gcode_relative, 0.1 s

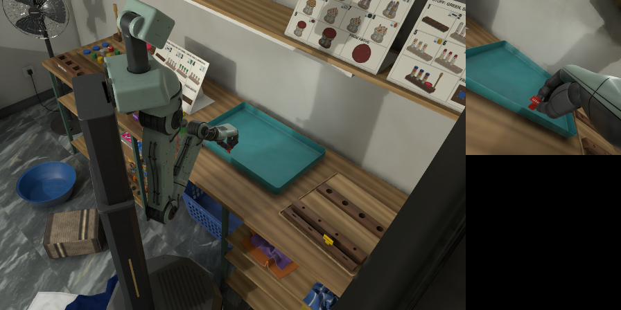R 411 235 151, 25 6 -97, 91 33 25, 0, tips 19 47 148, 31 66 150, 8 65 150, -13 52 67. Base. Camera -116 -1086 1400, 28 68 -68, 93 -36 3

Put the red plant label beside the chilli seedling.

G91 G1 X-13.2 Y13.1 Z-0.9 A0.3 B-0.5 C0.2 S0.0
